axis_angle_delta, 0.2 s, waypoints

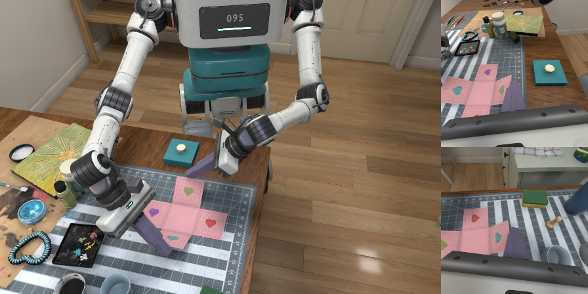R 677 -245 54, 35 47 -81, 81 -59 1, 0. L 456 -167 55, -15 -69 -71, -98 21 1, 0. Base. Camera 1038 -154 767, -69 8 -72, 13 99 -1

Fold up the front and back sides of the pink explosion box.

right position: -1.7 0.6 1.6; rotation: 0.33 0.94 0.00 7.2
left position: 0.4 -0.1 0.4; rotation: -0.03 -0.56 0.83 0.5; gripper: 0.0
base: 0.0 0.0 0.0
